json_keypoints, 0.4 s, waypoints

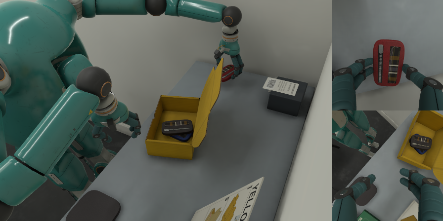R 336 -194 185, -3 27 -96, 90 43 9, 53, tips 0 -36 146, 12 35 147, -12 35 147. L 612 315 65, 0 1 -100, -79 62 0, 60, tips 0 39 145, 12 -38 147, -12 -38 147. Base. Camera 618 -698 759, -20 72 -67, 98 20 -8
{"right": {"points": [340.0, -226.6, 300.4, 303.3, -209.9, 181.5, 369.2, -178.3, 188.3], "thumb": [0.0, -35.7, 145.6], "index": [11.5, 34.5, 146.6], "middle": [-11.5, 35.1, 146.8]}, "left": {"points": [612.0, 314.5, 185.2, 580.6, 340.0, 65.3, 643.6, 290.3, 65.1], "thumb": [0.0, 39.3, 145.4], "index": [11.5, -38.1, 146.7], "middle": [-11.5, -37.9, 146.7]}, "base": [0.0, 0.0, 0.000]}

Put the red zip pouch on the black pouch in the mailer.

{"right": {"points": [339.7, -226.4, 299.8, 302.8, -209.7, 181.0, 368.8, -178.2, 187.6], "thumb": [0.0, -35.8, 145.6], "middle": [-11.5, 35.5, 146.8]}, "left": {"points": [493.7, 229.1, 235.9, 476.6, 256.3, 115.7, 511.3, 200.7, 116.1], "thumb": [0.0, 28.1, 143.7], "index": [11.5, -28.3, 145.7], "middle": [-11.5, -28.2, 145.8]}}
